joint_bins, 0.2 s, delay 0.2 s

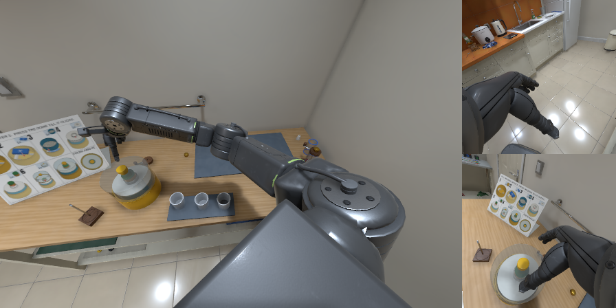R joints 68 12 -58 74 44 -69 57, 653 31 310, -2 37 -93, 100 3 -1, 81, tips 13 -10 103, 20 89 104, 6 90 105, -9 34 55, -18 33 49. L joints -40 142 10 140 -99 76 34, 340 362 265, 36 20 -91, 59 -81 5, 81, tips 13 10 103, 18 -89 104, 3 -90 105, -11 -90 102, -24 -88 86. Torso joints 855. Base. Head -40 49. Camera 114 -49 703, 50 -43 -75, -64 -77 0

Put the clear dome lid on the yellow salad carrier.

done
